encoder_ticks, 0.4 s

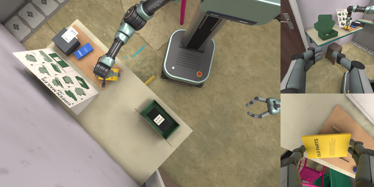R joints 19 39 66 33 -96 66, 455 -547 908, -12 -3 -99, 15 -99 2, 111, tips 0 -65 146, 12 62 147, -12 63 147. L joints -5 46 97 114 -65 9, 479 260 1060, 35 -87 -34, -93 -37 0, 25, tips 0 22 145, 12 -21 147, -12 -21 147. Torso joints 841. Base. Camera 698 -291 2337, -12 -3 -99, -24 97 0
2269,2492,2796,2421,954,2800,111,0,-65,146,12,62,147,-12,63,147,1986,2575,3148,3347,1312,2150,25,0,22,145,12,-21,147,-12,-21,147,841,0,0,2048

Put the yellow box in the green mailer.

2253,2474,2888,2394,910,2670,96,0,-57,147,12,56,148,-12,56,148,1986,2575,3147,3347,1312,2150,26,0,22,145,12,-21,147,-12,-20,146,841,0,0,2048
